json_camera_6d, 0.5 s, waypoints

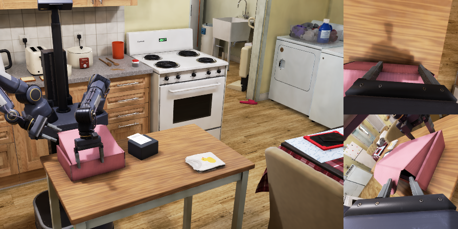R -570 102 1823, 90 40 19, -26 82 -50, 47. L -372 221 1682, 7 98 21, -86 17 -49, 99. Base. Camera 943, 3 -92 -38
{"right": {"position": [-0.570, 0.102, 1.823], "rotation": [0.357, -0.402, -0.843, -0.262, 0.823, -0.504], "gripper": 0.047}, "left": {"position": [-0.372, 0.221, 1.682], "rotation": [0.511, 0.147, -0.847, -0.857, 0.167, -0.488], "gripper": 0.099}, "base": [0.000, 0.000, 0.000]}

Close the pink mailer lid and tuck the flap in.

{"right": {"position": [-0.571, 0.103, 1.835], "rotation": [0.383, -0.254, -0.888, -0.136, 0.935, -0.327], "gripper": 0.038}, "left": {"position": [-0.372, 0.221, 1.682], "rotation": [0.511, 0.147, -0.847, -0.857, 0.167, -0.488], "gripper": 0.099}, "base": [0.000, 0.000, 0.000]}
